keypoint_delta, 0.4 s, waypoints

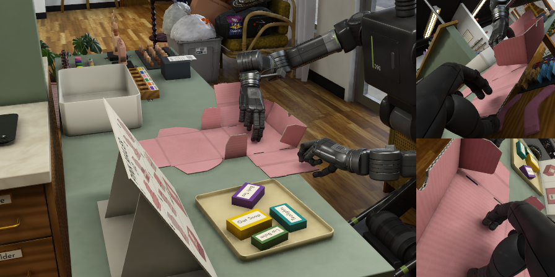R 120 619 1497, -14 99 -3, 15 -1 -99, 72, tips 14 3 124, 23 90 125, 7 89 125, -10 41 64, -22 40 58. L 257 624 1265, -49 74 46, 54 67 -50, 37, tips 15 -21 124, 24 -73 125, 6 -73 125, -10 -40 66, -21 -39 60. Base. Camera 636, -1 39 92, 100 3 0

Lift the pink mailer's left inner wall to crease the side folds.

R499516503502499498500501507t501503500i501498501m500499500r500500500l500500499 L480440530502503498498497502t500500500i500501500m500500500r500500499l500501500 B499500500
